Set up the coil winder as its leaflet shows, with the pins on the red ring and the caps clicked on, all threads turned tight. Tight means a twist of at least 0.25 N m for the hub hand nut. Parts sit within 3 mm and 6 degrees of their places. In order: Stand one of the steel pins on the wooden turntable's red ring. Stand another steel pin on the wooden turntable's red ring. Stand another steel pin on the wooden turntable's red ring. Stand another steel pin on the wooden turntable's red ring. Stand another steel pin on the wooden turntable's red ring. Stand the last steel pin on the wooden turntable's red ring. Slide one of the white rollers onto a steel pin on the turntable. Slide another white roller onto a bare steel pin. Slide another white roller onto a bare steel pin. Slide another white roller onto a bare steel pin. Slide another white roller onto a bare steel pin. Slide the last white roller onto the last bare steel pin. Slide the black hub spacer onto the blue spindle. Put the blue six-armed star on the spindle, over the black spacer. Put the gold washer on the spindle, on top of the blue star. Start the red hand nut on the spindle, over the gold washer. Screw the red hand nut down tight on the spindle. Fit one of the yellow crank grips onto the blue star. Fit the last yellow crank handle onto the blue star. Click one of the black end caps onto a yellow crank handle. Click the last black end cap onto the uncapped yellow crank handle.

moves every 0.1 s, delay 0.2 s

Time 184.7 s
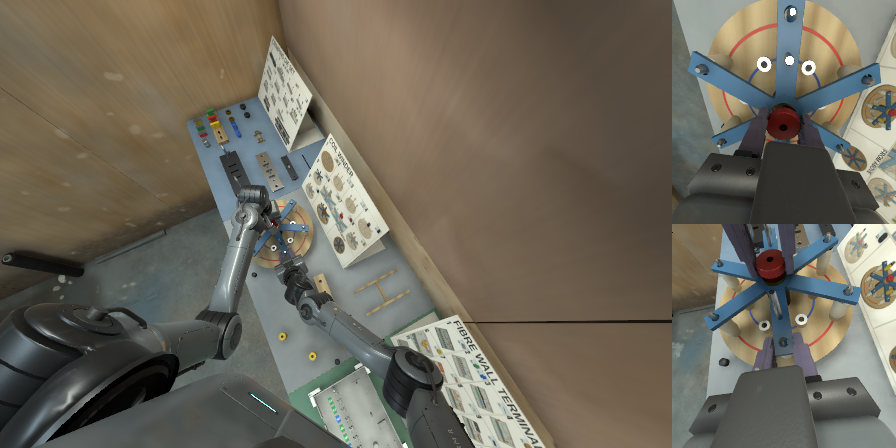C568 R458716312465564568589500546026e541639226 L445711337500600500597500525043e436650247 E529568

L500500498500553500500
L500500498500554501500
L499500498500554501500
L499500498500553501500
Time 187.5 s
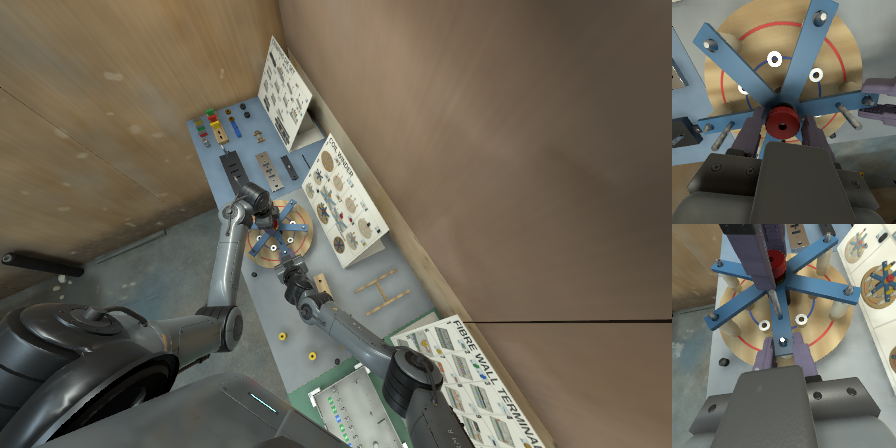C568 R458716312465564568589500546026e541639226 L444711337500600499519499402054e437650250 E529568

L500500500500449500500
L501500500500449501500
L500500500500449501500
L499500500500449500500
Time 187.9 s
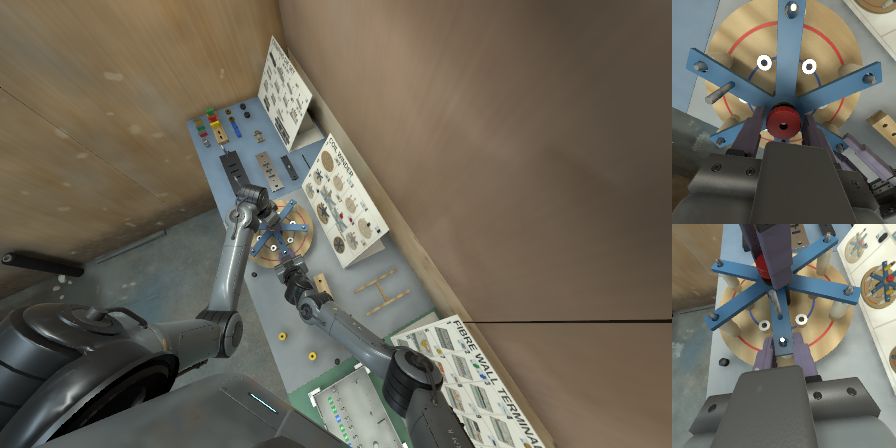C568 R458716312465564568589500546026e541639226 L444711337501600500584499445054e437650247 E529568

L500500500500449500500
L501500500500449500500
L500500501500449500500
L500500501500449500500
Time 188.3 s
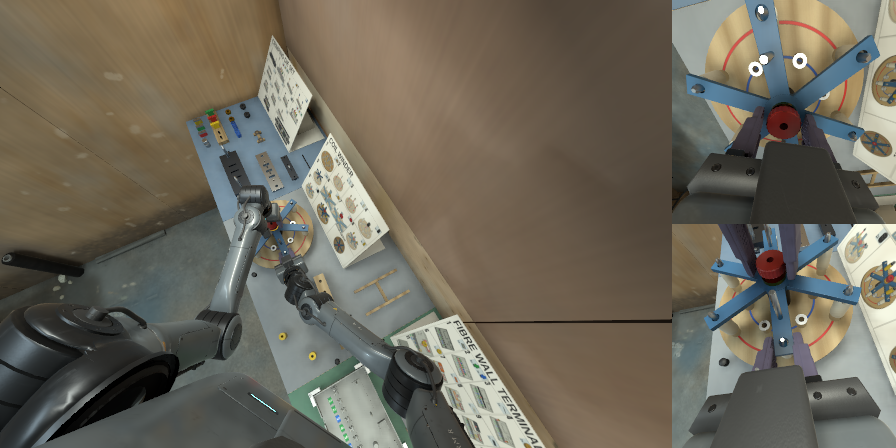C568 R458716312465564568589500546026e541639226 L445711336500600500598500521054e436650247 E529568

L500499500500449500500
L500499500500449500500
L500500500500449500500
L500500500500449500500
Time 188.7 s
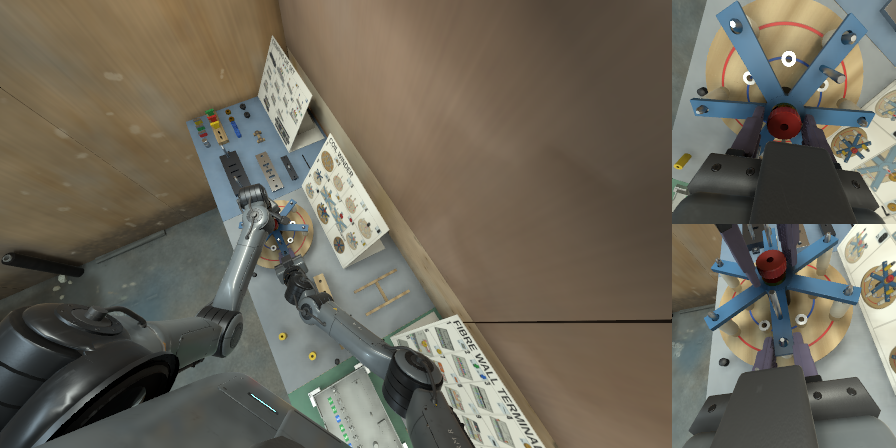C568 R458716312465564568589500546026e541639226 L444711337501600500554499584054e437650248 E529568

L500500500500449500500
L500500500500449501500
L500500500499449500500
L499500500499449500500
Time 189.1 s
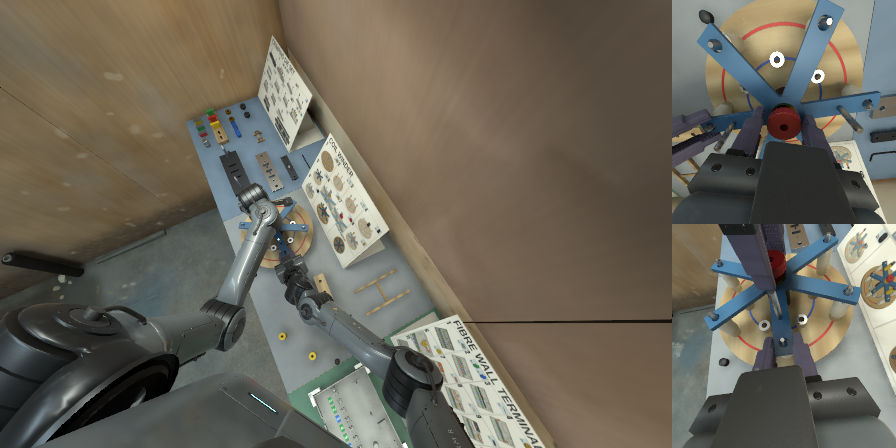C568 R458716312465564568589500546026e541639226 L444711337500600501478499598054e438650252 E529568

L501500501500449500500e502499509
L501500500500449500500e500500503
L500500499500449500500e498500500
L499500500500453500500e499500501
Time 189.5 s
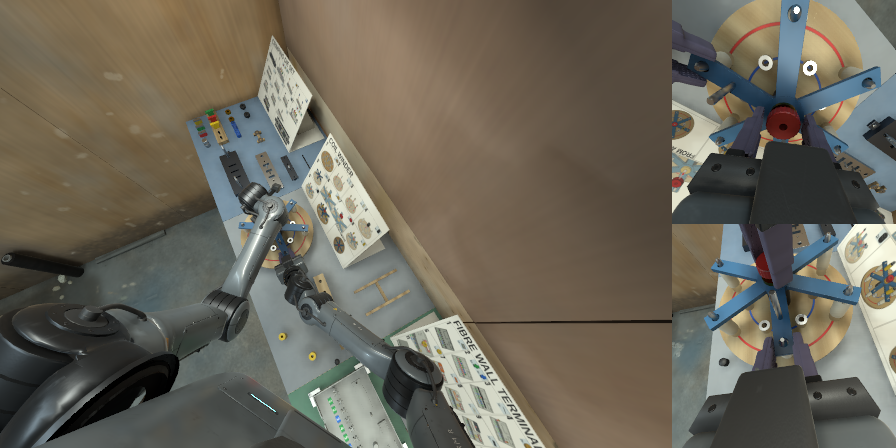C568 R458716312465564568589500546026e541639226 L445711337500600500415500553054e439649257 E529568

L500500500500471500500
L501500501500490500500
hold
L500501499500500500460
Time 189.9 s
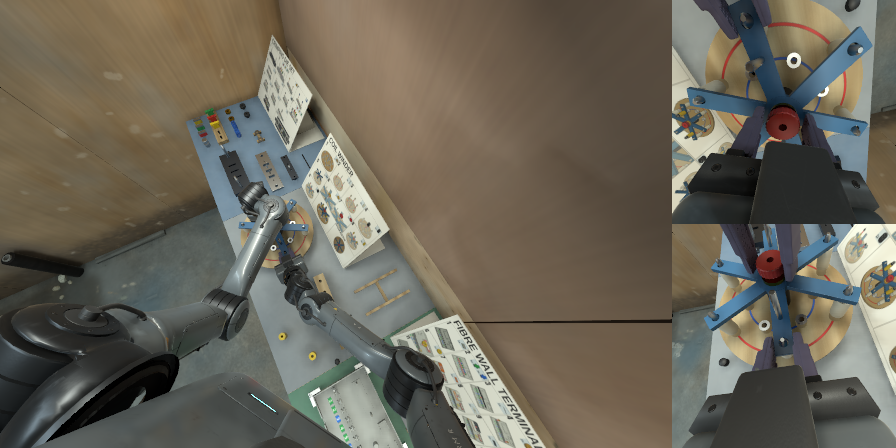C568 R458716312465564568589500546026e541639226 L445711337500600500400500500054e439649257 E529568

L500500499500500500460
L500500500500500500460
hold
L500500500500500500460
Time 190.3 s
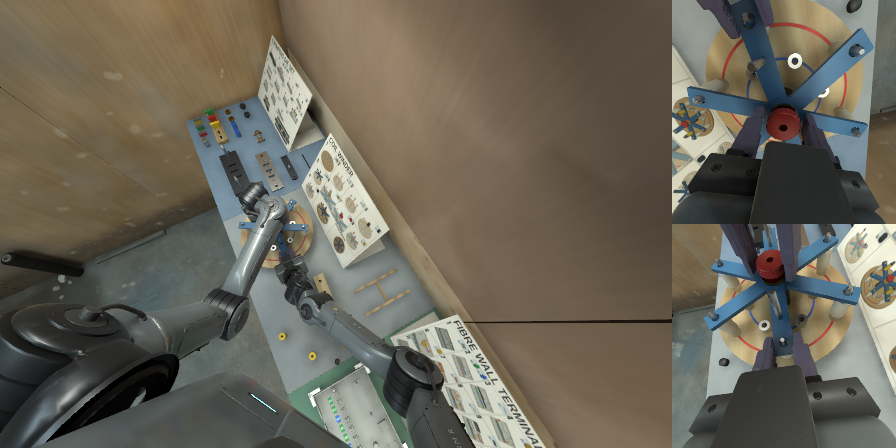C568 R458716312465564568589500546026e541639226 L445711336500600500400500500054e439649257 E529568

L500500500500500500490
L500500500500500500490
L500500500500500500490
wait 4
L500500500500522500500
L500500500500544500500
L500500500500551501500
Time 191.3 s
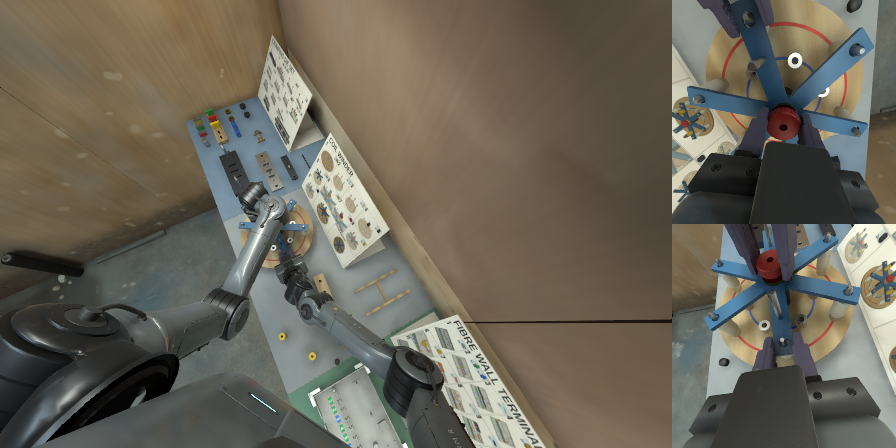C568 R458716312465564568589500546026e541639226 L445711337500600500400500500043e439649257 E529568

L500500500500552501500
L500500500500552501500
L500500500500552501500
L500500500500552501500
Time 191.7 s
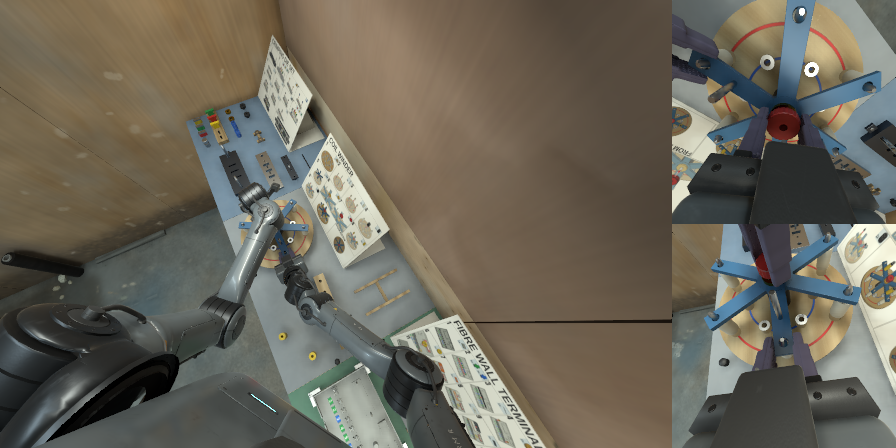C568 R458716312465564568589500546026e541639226 L444711337500600500425500566043e437650253 E529568

L500500500500552500500
L501500500500552500500
L501500499500552500500
L501500499500551500500
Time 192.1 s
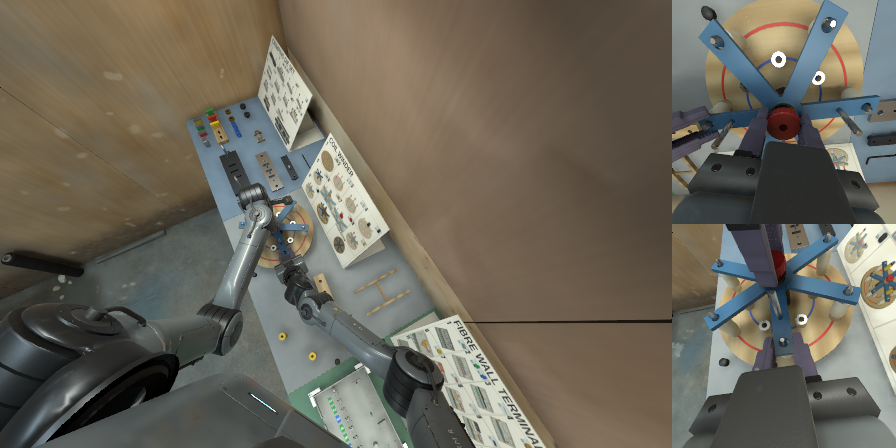C568 R458716312465564568589500546026e541639226 L444711337500600500493500600043e436650249 E529568

L501500499500551500500
L501500499500552500500
L501500499500552500500
L500500499500551500500
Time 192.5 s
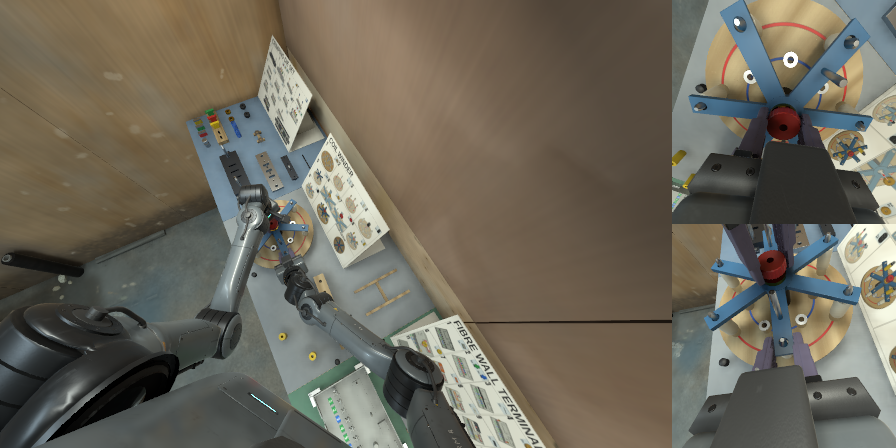C568 R458716312465564568589500546026e541639226 L444711337500600500566500575043e436650247 E529568

L500500499500551500500
L500500498500552500500
L500500498500552500500
L500500498500551500500
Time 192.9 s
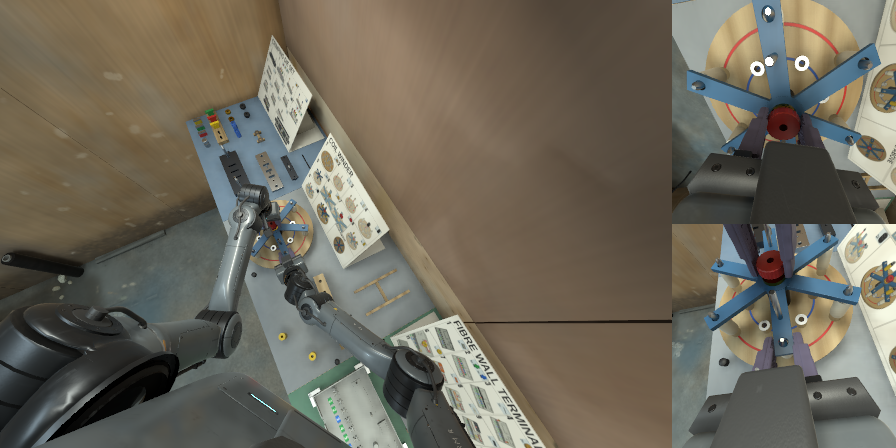C568 R458716312465564568589500546026e541639226 L445711337500600500600500507043e436650247 E529568

L500500499500551500500
L500500499500551500500e499498510
L499500499500552500500
L499500499500552500500
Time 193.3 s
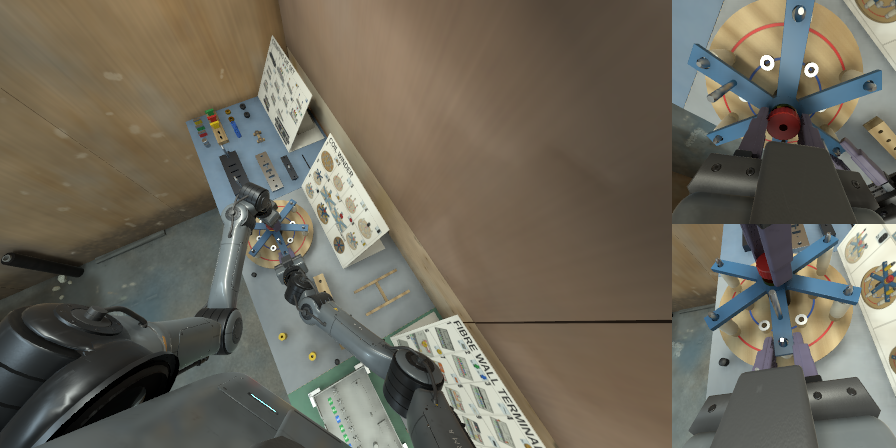C568 R458716312465564568589500546026e541639226 L445711337500600500575500434043e437650249 E529568

L499500499500552500500
L499500499500552500500
L499500499500552500500
L499500499500552500500e495499509
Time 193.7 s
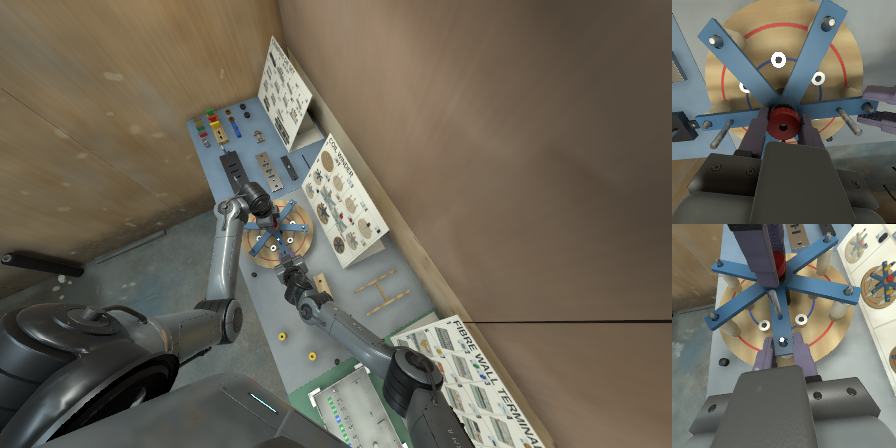C568 R458716312465564568589500546026e541639226 L445712337500600500507500400043e436650254 E529568

L499500499501549501500e496499503
L500500499500532500500
L500501499500512500500
hold
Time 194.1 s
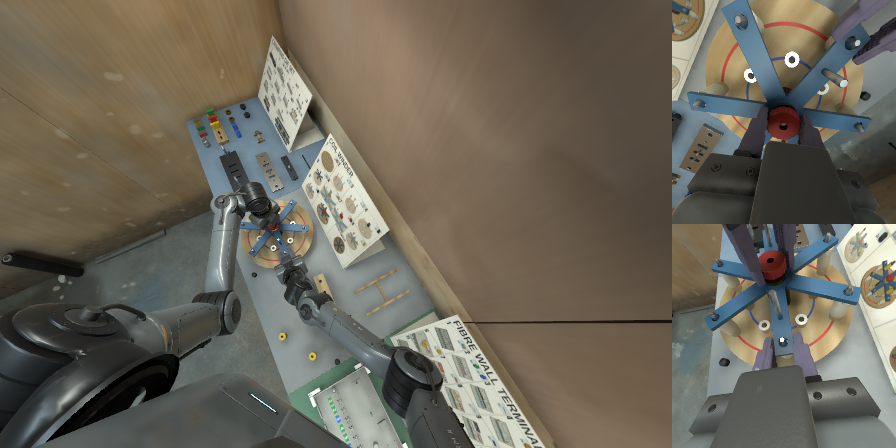C568 R458716312465564568589500546026e541639226 L445712337500600500437500423043e435649257 E529568

hold
R501500500500500500520 L500501499500502500512
hold
hold
hold
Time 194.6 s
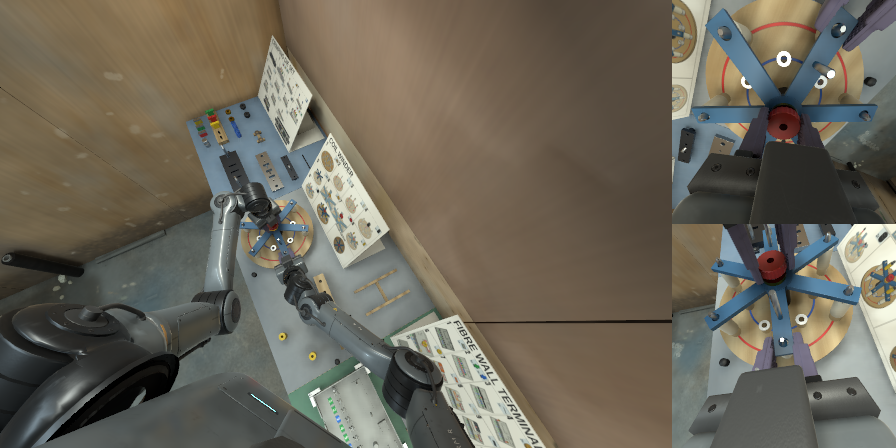C568 R458716312465564568589500546026e541639226 L445711337500600500430500429042e435649258 E529568

R500500499
L499500500
R500499499 L499497501
R504494493 L501489502e516500495
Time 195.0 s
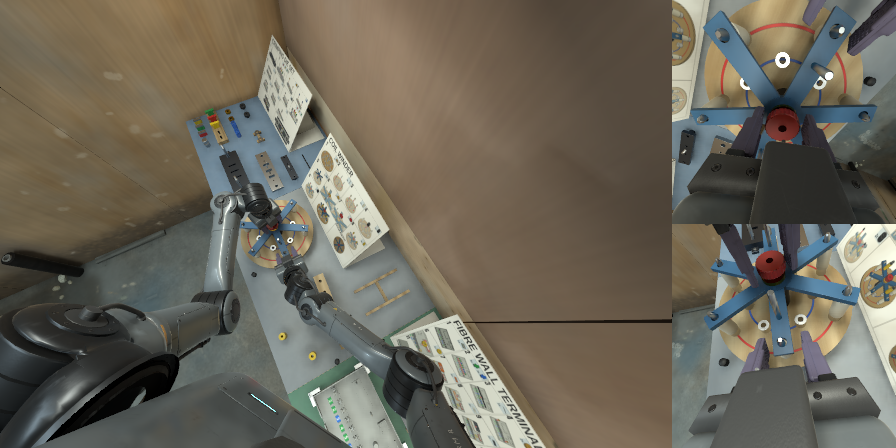C568 R458716312465564568589500546046e541639226 L445712336500600500429500430054e434649258 E529568

R509487484 L501479500e530500492
R518482473500504500500 L503469491e543498488
R521481467499507500500 L502464485e545496484
R514489476499505500500 L501476488e523499485
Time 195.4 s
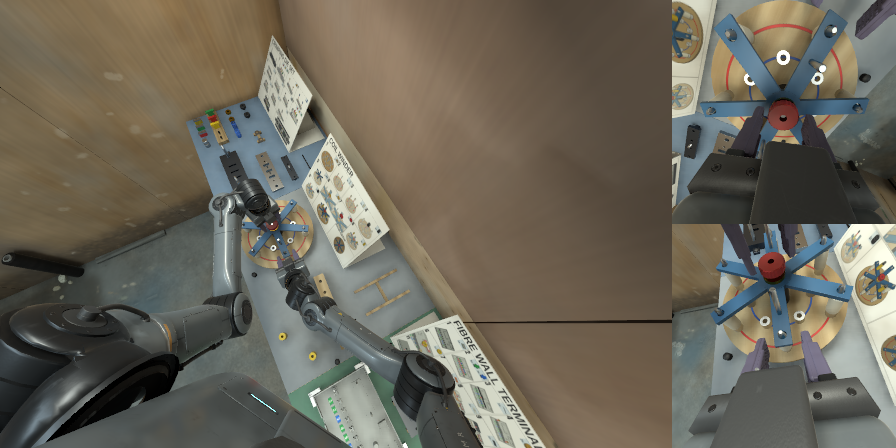C568 R461712307466564568589500545046e546640224 L445705336500600500429500430054e441649256 E529568

R504497492 Le498503488
R498499501 L498498501e487504489
Le486503490
Le486503490
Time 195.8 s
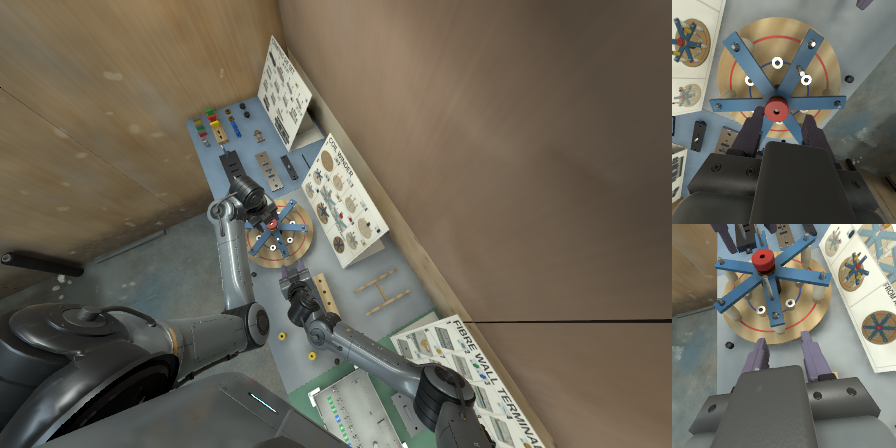C568 R465707299470565570592500540046e556641219 L445697333500600500429500430054e452649250 E529568

Le486502492
Le487502493
Le487502494
R507498490499504500500 L502501488500500500486
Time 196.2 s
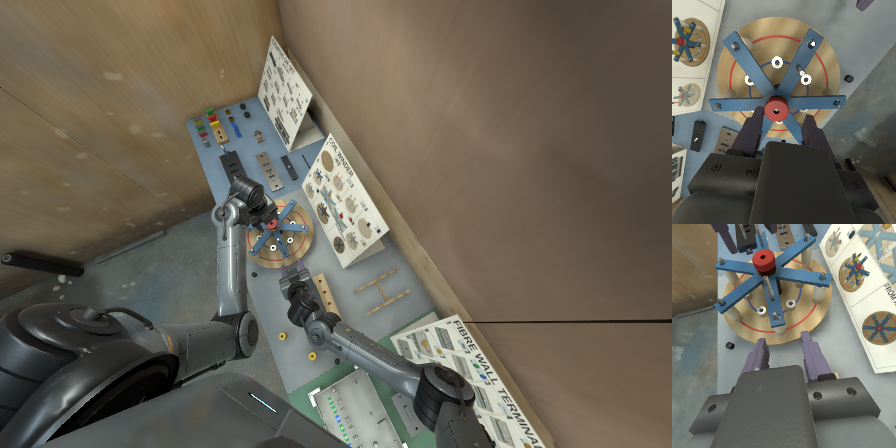C568 R466707299470565570592500540046e556641219 L445697332500600500429500430054e446650246 E529568

R520493472499512500500 L504502466
R529492457498517499500e514505482 L507505450
R531492453498519499500e511503486 L507509446e489494447
R531490457499519500500e505503489 L506511451
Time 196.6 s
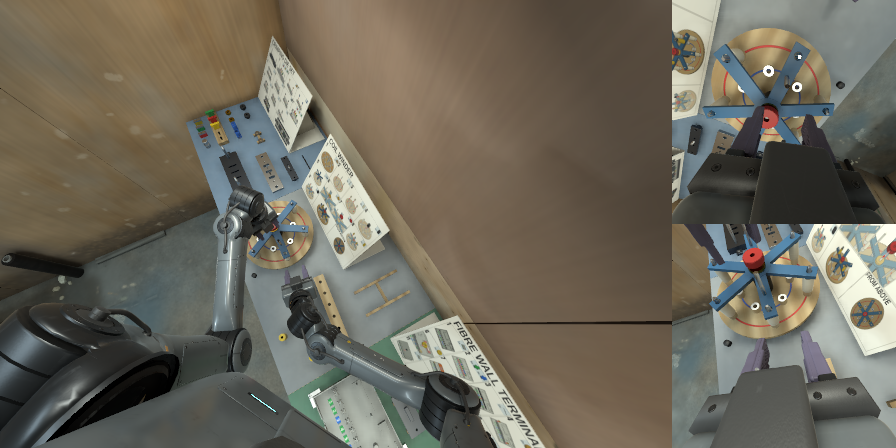C568 R468706286478566572596501528046e554644210 L443698318500600500428500430054e439651233 E529568

R531490456498519500500e497505488 L506515451
R531492457498518499500e489509479 L507516454
R525494462498516500500e484513464 L505516461
R521494468498514500500e480516438 L503515467
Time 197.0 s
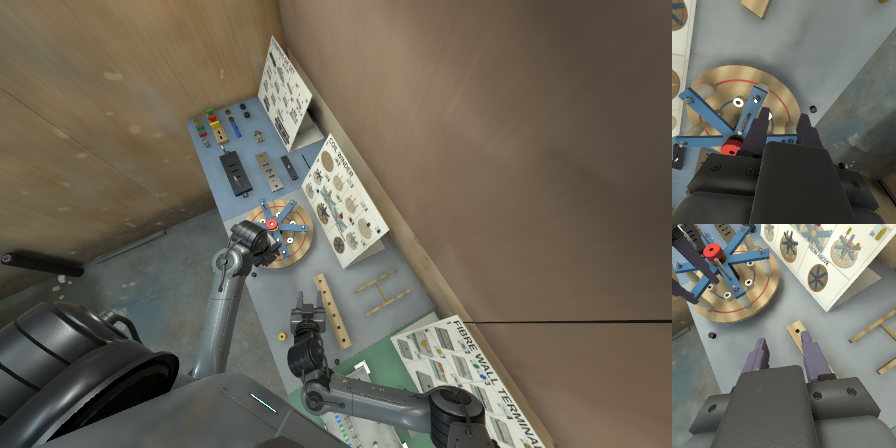C568 R485701271498568573600501502046e562644209 L450703300500600500429500430040e437646215 E529568

R527493467497515500500e478513416 L505517464
R537494461496517500500e479503411 L506520457
R544494462494517502500e488494423 L506522453
R547493467493515504500e497489438 L507522453
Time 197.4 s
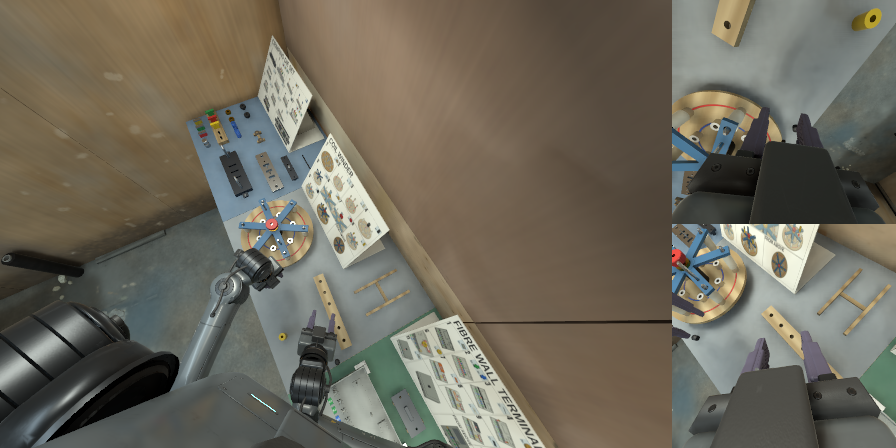C568 R496698256512572568598502480046e555650184 L452710284500600500429500430040e424641202 E529568

R549493472491514505500e502486448 L508521454
R550495474490513507500e502483454 L507521452
R549495477490512508500e501482458 L506522452
R550495478489512508500e499483463 L506522453
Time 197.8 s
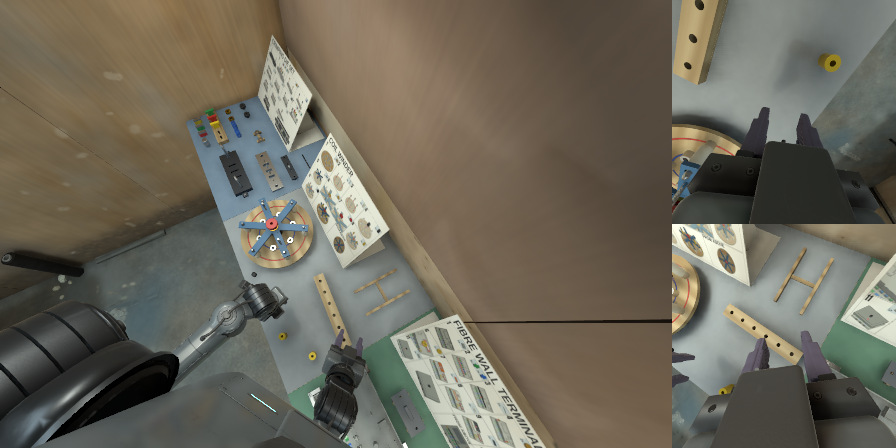C568 R517695242520581554591505458046e553646155 L455719263499600500429500430040e397632204 E529568

R550495478489512508500e495483469 L505517462
R550495477489512508500e496484474 L503512472
R545495479490511507500e507488483 L502507484
R538495483492509506500e513489488
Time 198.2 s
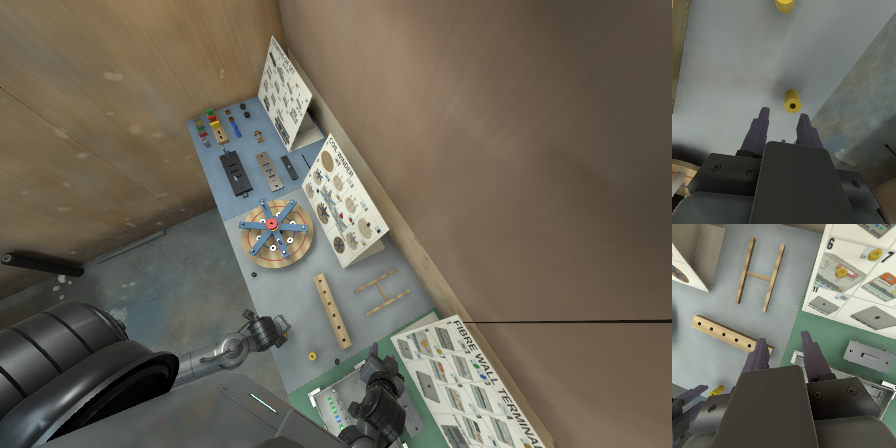C568 R539693232517592536581508441046e553638138 L457728245500600500429500430040e384628215 E529568

R534496487493508505500e493488482 L501500500
R533497486493509505500e453491482
R534497483492509506500e434499496
R537497481491509506500e449507512
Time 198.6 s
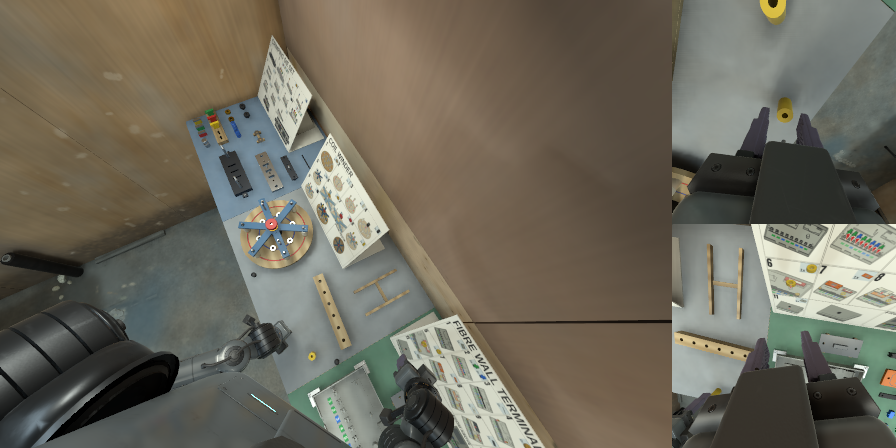C568 R556691225513597522571507430046e554632130 L457729242500600500429500430040e384628216 E529568

R543495481491510506500e476513521
R546494481491511506500e499516523
R537495484492510505500e513514518
R526496489494507504500e517509511
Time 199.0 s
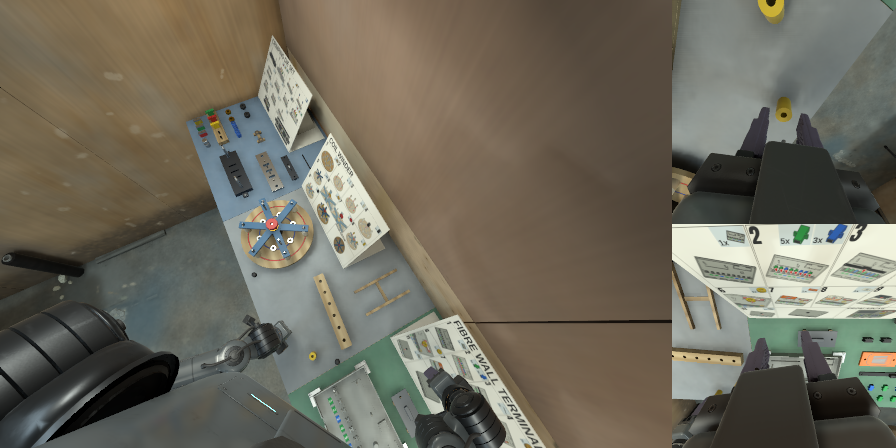C568 R573689216505600508559504420046e531635134 L457729242500600500429500430040e384628216 E529568

R515498494
R506499499499501500500
hold
hold
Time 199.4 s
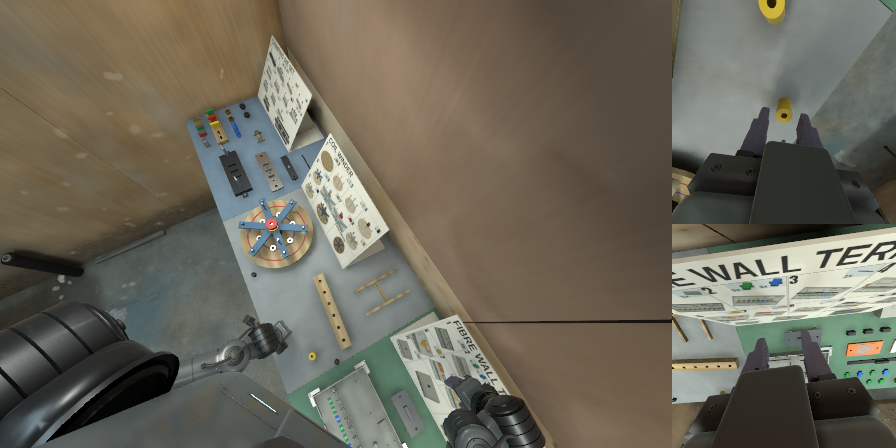C568 R582687212500600501552501415046e535639140 L457729242500600500429500430040e384628216 E529568

L500500500
hold
L500503500
L500508500
R500500500 L501514499
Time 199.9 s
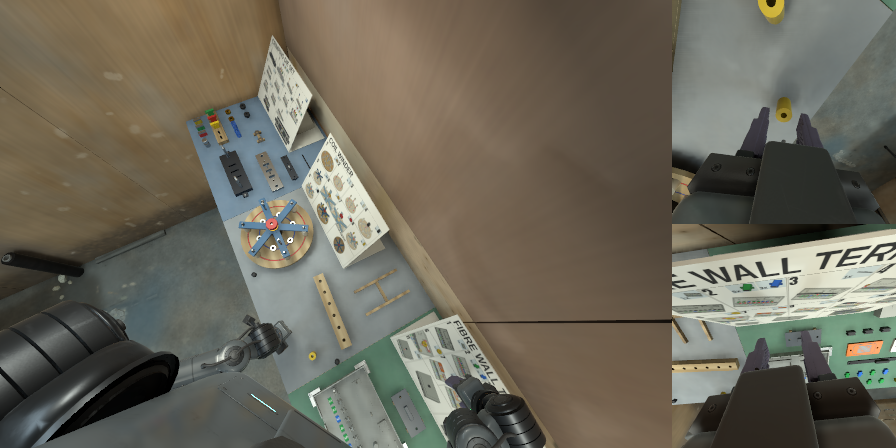C568 R582687212500600500552500415046e536639139 L457729242500600500429500430040e384628216 E529568

L501520499
L500521500
L500517501
L500510500
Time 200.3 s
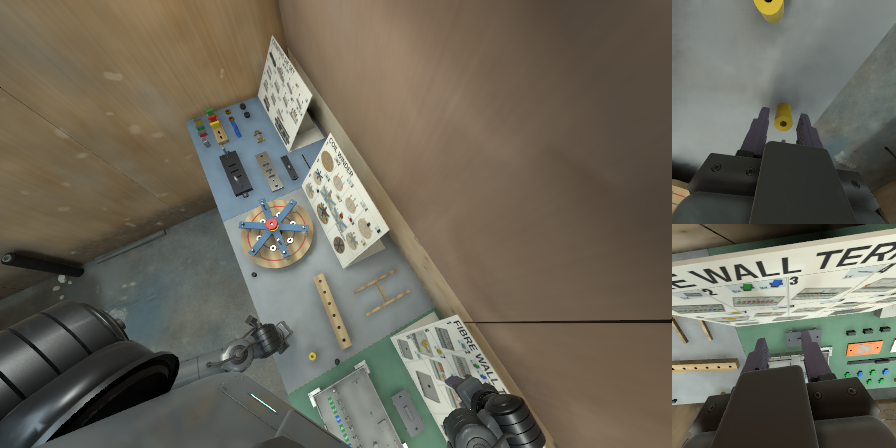C568 R582687212500600500552500415046e536639139 L457735241500600500429500430040e387631216 E529568

L500504500
hold
L499500500
L499500500500500500460
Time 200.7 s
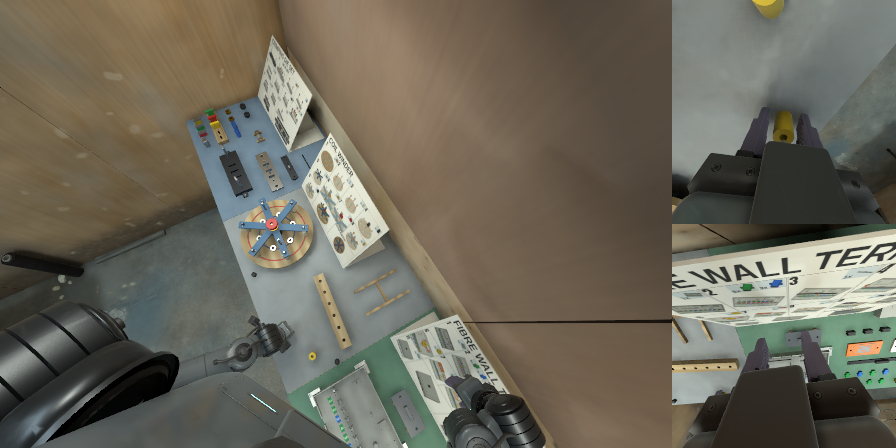C568 R582687212500600500552500415046e536639139 L457740242500600500429500430040e389632216 E529568

hold
L500500500
hold
hold
hold
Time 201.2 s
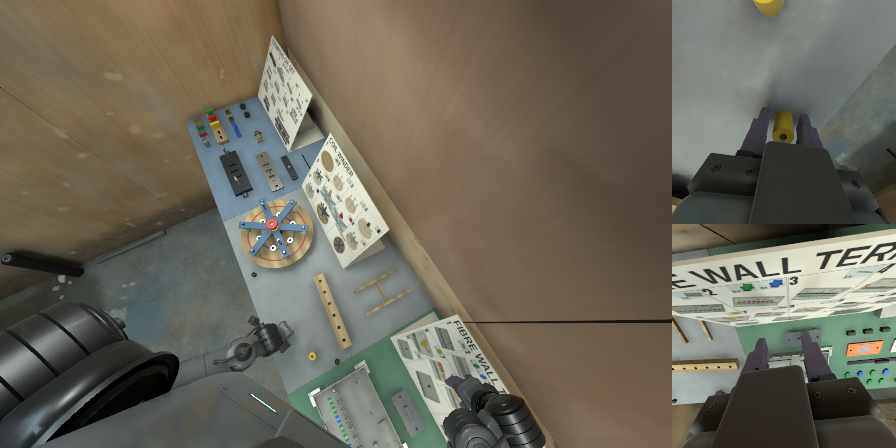C568 R582687212500600500552500415046e536639139 L457740242500600500429500430040e389632216 E529568

hold
hold
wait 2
L500491503
L499481508
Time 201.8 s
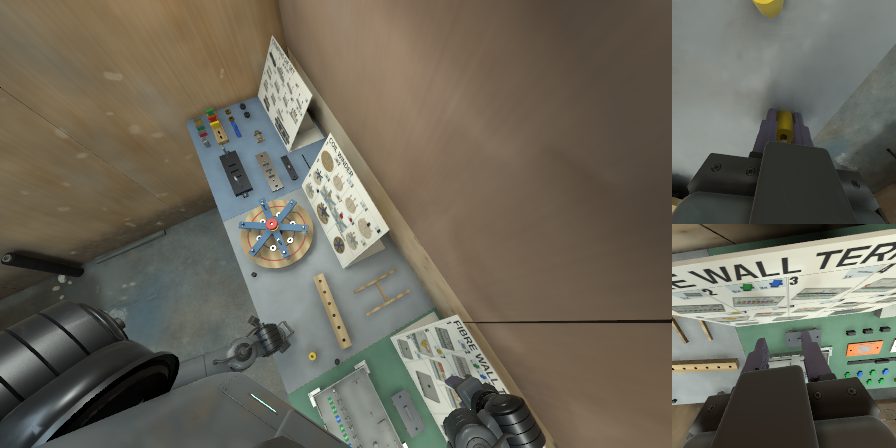C568 R582687212500600500552500415046e536639139 L457740242500600500429500430022e389632216 E529568

L495479523
L493480538
L492480547
L492481548e523507481
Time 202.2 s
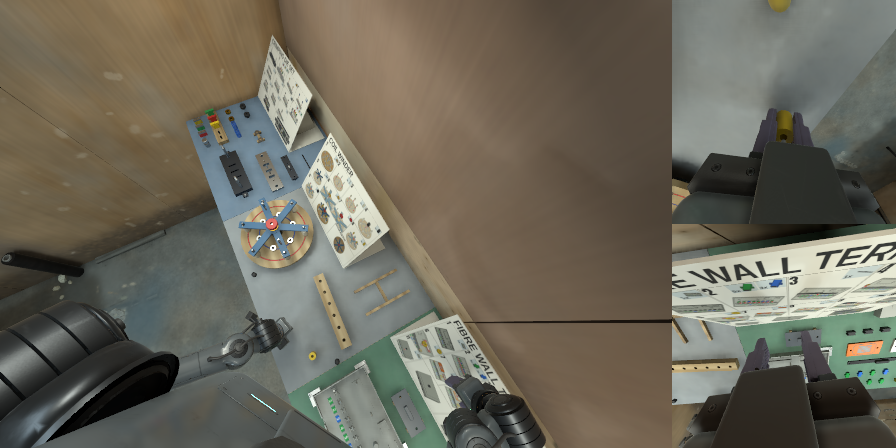C568 R582687212500600500552500415046e536639139 L456734246500600500429500430022e387630216 E529568

L491481547e534512480
L491481547e543517484
L490481548
L491480548
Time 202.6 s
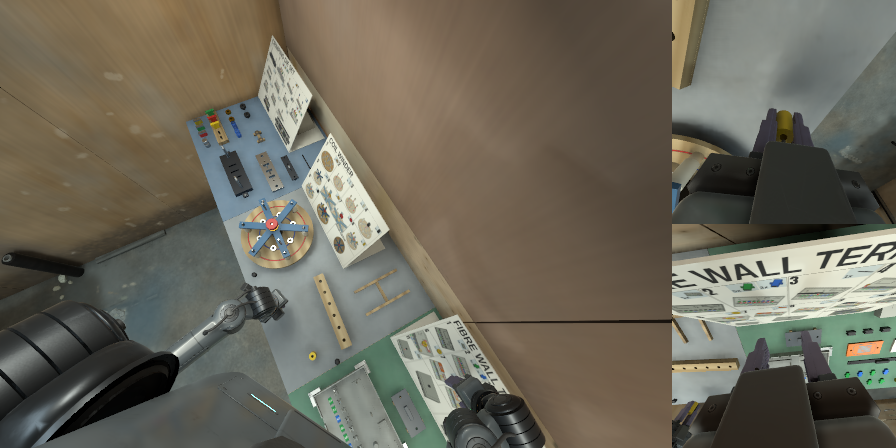C568 R582687212500600500552500415046e536639140 L453725267500600500429500430022e396633208 E529568

L491480548
L490481549
L490481548
L491480548
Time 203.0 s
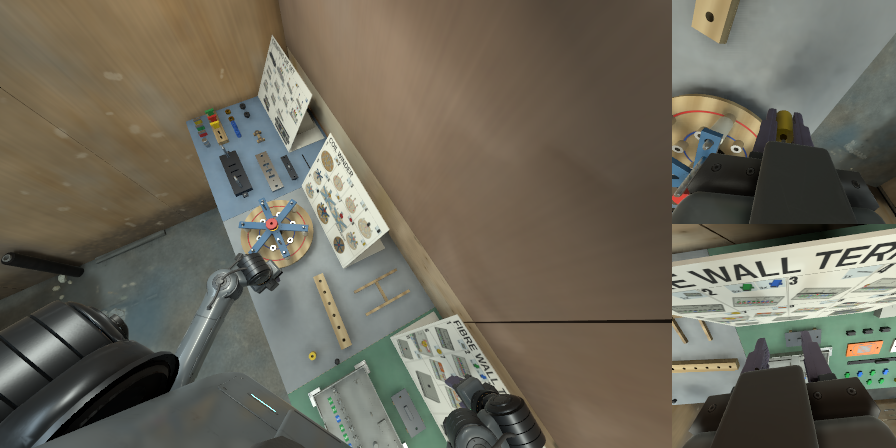C568 R582687212500600500552500415046e536639139 L448717288501600500429500430022e422643208 E529568

L491481549
L490482551
L490484551
L490486550
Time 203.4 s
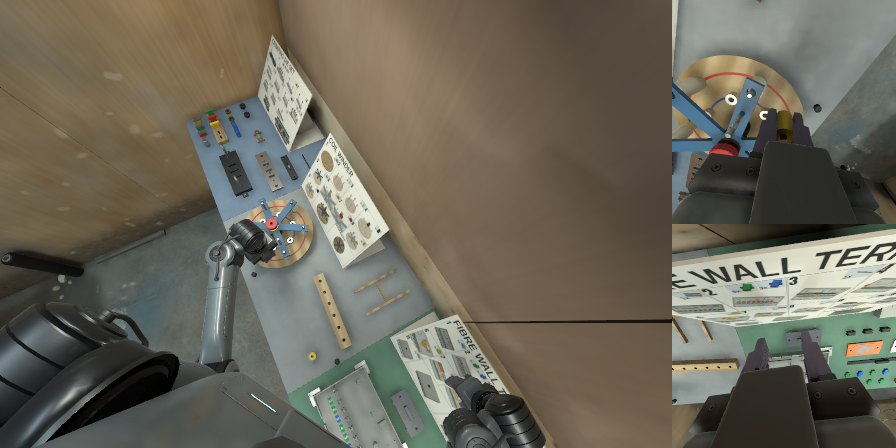C568 R582687212500600500552500415046e536639139 L444708309501600499429500430022e442649224 E529568

L490487550
L490488551
L490490550
L491493547
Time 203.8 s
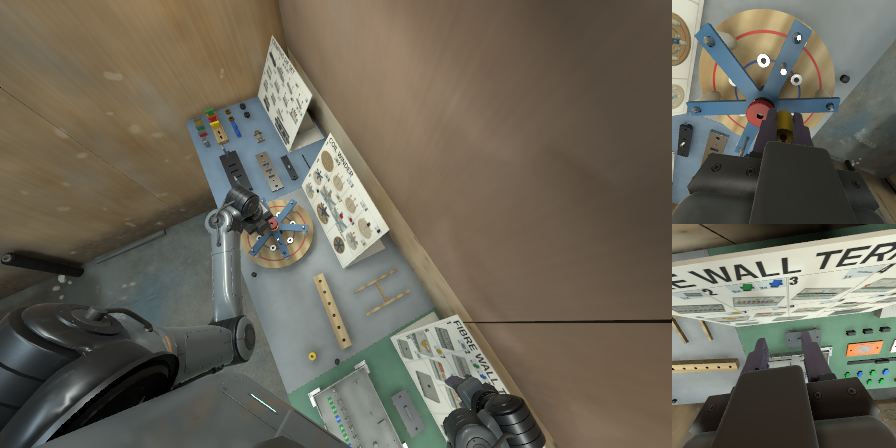C568 R582687212500600500552500415046e536639139 L440702331500600499429500430022e444650246 E529568

L493495537
L495496524
L498498511
hold
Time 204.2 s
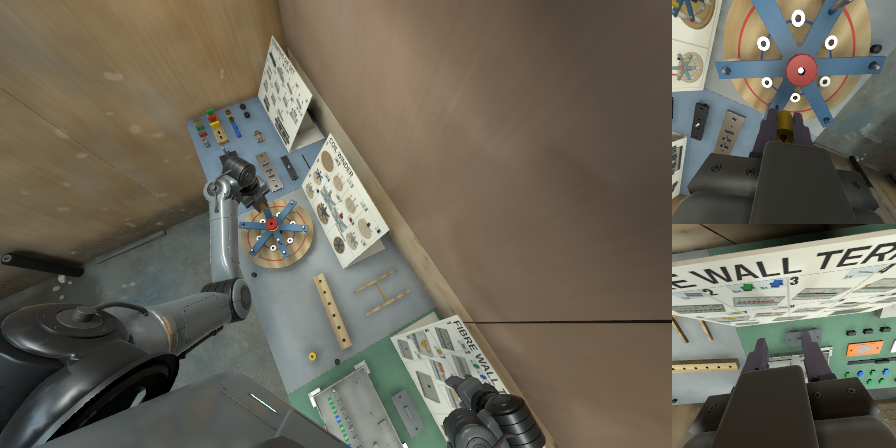C568 R582687212500600500552500415046e536639139 L436699351500600499429499430022e440647265 E529568

hold
hold
hold
hold
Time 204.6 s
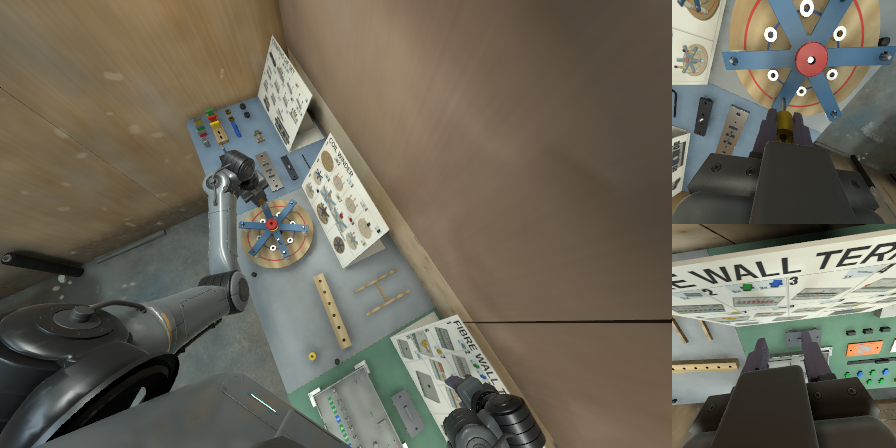C568 R582687212500600500552500415046e536639139 L435698354500600500429500430022e439646268 E529568

hold
L500501499
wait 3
L501501501
L501503501
L500507501
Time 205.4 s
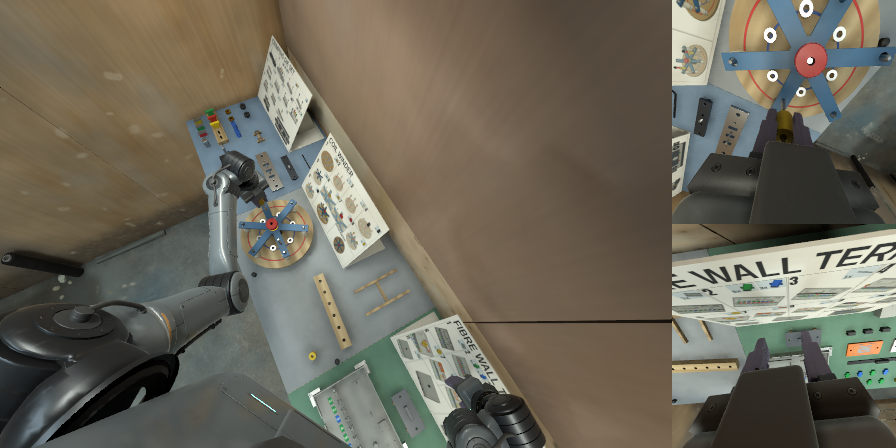C568 R582687212500600500552500415046e536639139 L435698354500600500429500430022e439646268 E529568

L500513500
L500521500
L500527500
L500525500
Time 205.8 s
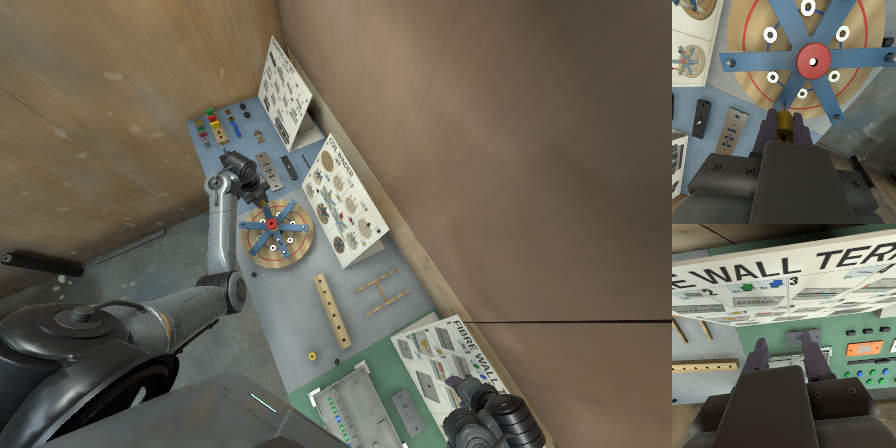C568 R582687212500600500552500415046e536639139 L436702354500600500429500430022e437646268 E529568

L500519500
L500510500
hold
hold
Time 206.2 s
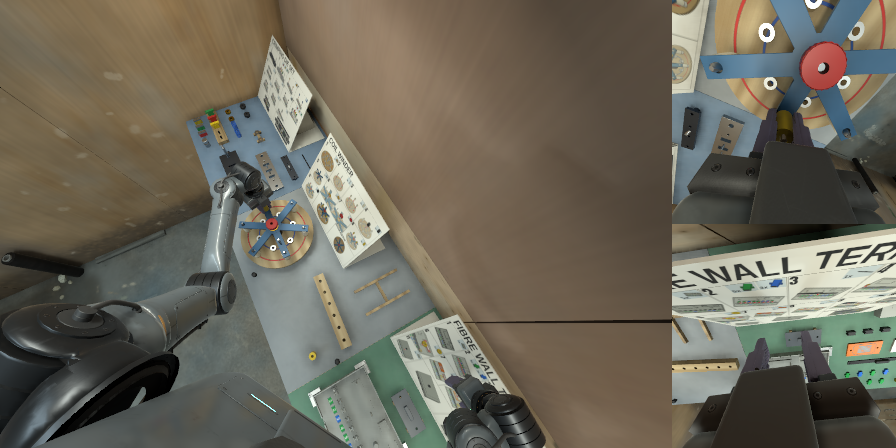C568 R582687212500600500552500415046e536639139 L436712354500600499429500430022e431646268 E529568

L500500500500500500518
hold
hold
hold
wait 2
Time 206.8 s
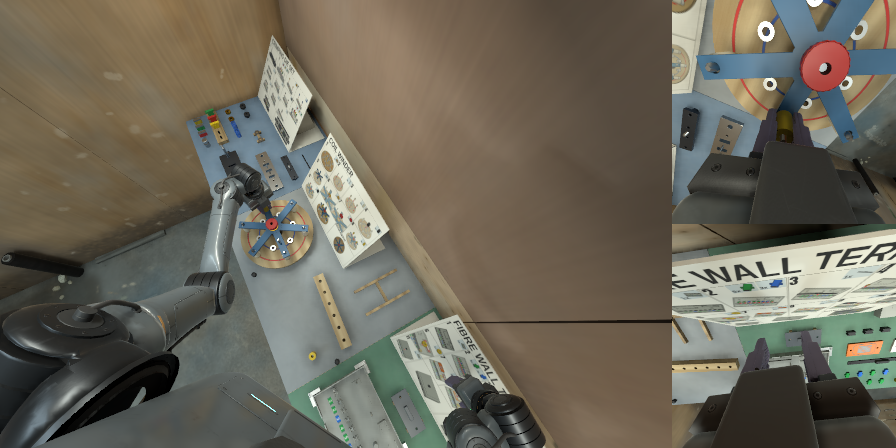C568 R582687212500600500552500415046e536639139 L436713354500600500429500430024e431646268 E529568

L500498500
L500490500
L501478500
L501464500
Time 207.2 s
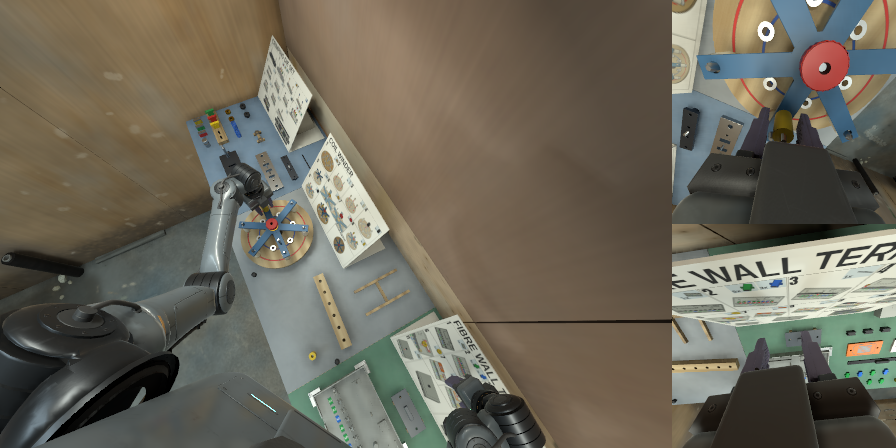C568 R582687212500600500552500415046e536639139 L436712354500600500429500430040e431646268 E529568

L502456497
L509464484
L517478470e524506471
L523496459e516507460
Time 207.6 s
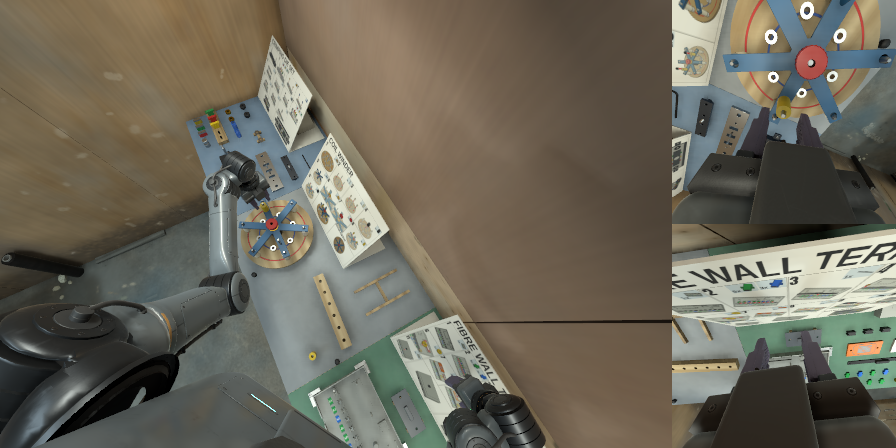C568 R582687212500600500552500415046e536639139 L437696353500600501429501430040e439646267 E529568

L525508455e510506456
L526513455e505505455
L526514455e500503456
L526514455e496501457
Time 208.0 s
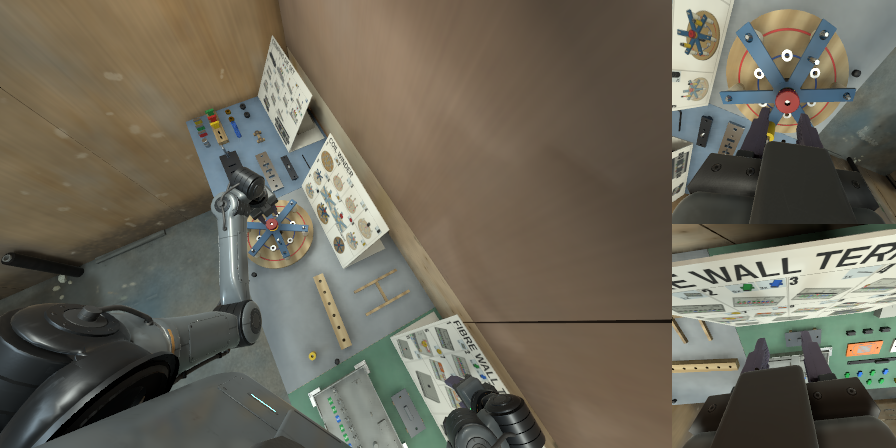C568 R582687212500600500552500415046e536639139 L447695335500600500429500430040e447649252 E529568

L526514455e491499459
L526514456
L526514456
L525515456
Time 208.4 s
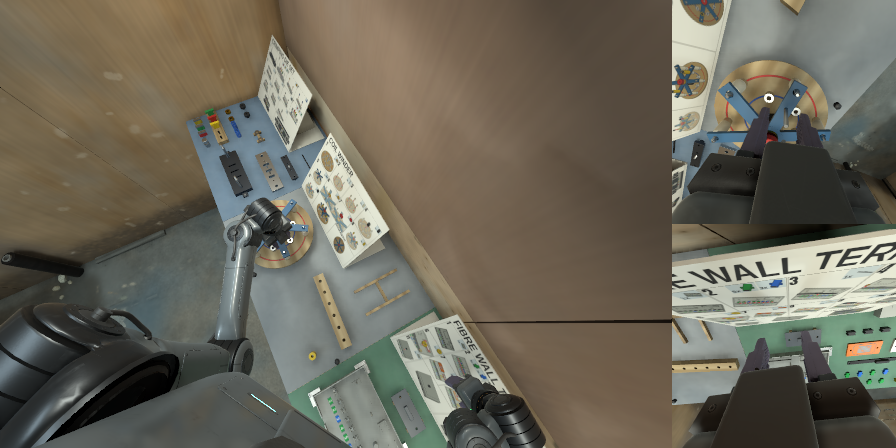C568 R582687212500600500552500415046e536639139 L458701316500600500429500430040e445650233 E529568

L524515456
L523516456
L522516455
L519515454
